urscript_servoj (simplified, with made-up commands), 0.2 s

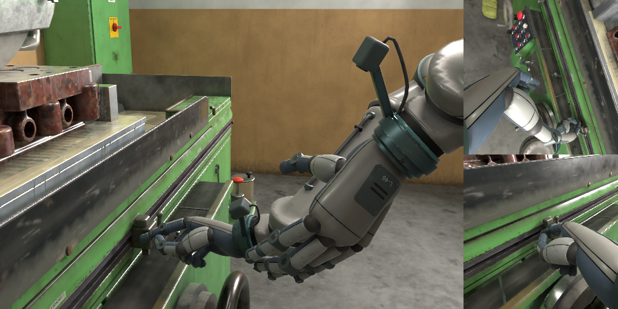R joints 86 -17 44 47 17 60 -19, 723 148 794, 64 50 -57, 69 -71 15, 0, tips 33 78 94, 29 110 116, 5 29 74, -8 26 69, -19 29 64. L joints 148 86 32 138 29 79 -22, 521 257 961, 79 -45 -41, -10 -76 64, 93, tips 15 10 122, 21 -103 119, 4 -105 123, -13 -106 119, -28 -102 98. Torso joints 740. Camera 421 694 1155, 31 -91 -28, -95 -32 1
right: servoj([1.5002, -0.2974, 0.7664, 0.8151, 0.3034, 1.0462, -0.3343])
right: rq_move(255)
right: set_thumb([0.033, 0.078, 0.094])
right: set_index([0.029, 0.110, 0.116])
right: set_middle([0.005, 0.029, 0.074])
right: set_ring([-0.008, 0.026, 0.069])
right: set_little([-0.019, 0.029, 0.064])
left: servoj([2.5865, 1.5047, 0.5582, 2.4102, 0.5115, 1.3728, -0.3912])
left: rq_move(0)
left: set_thumb([0.015, 0.010, 0.122])
left: set_index([0.021, -0.103, 0.119])
left: set_middle([0.004, -0.105, 0.123])
left: set_ring([-0.013, -0.106, 0.119])
left: set_little([-0.028, -0.102, 0.098])
set_torso([0.740])

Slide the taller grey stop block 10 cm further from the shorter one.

right: servoj([1.4792, -0.2945, 0.7537, 0.7716, 0.3081, 1.0039, -0.3221])
right: set_index([0.029, 0.109, 0.116])
right: set_little([-0.018, 0.029, 0.064])
left: servoj([2.5859, 1.5041, 0.5577, 2.4102, 0.5113, 1.3719, -0.3903])
